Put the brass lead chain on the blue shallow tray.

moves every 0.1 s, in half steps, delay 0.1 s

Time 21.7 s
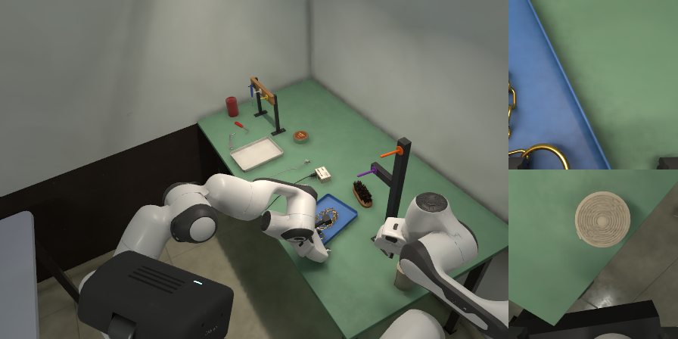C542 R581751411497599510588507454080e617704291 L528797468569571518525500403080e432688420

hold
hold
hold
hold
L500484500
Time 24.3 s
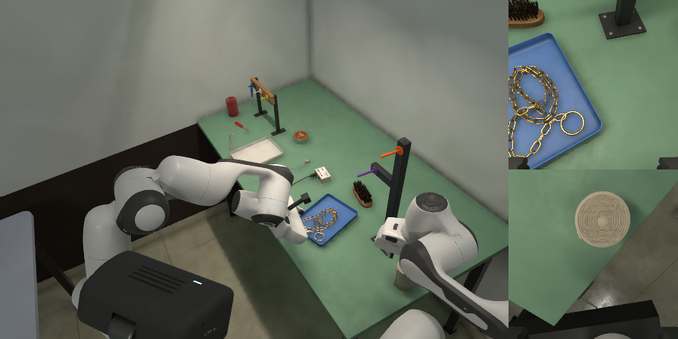C542 R581751411497599510588507454080e617704291 L513762464575564517522500402080e410661410

done
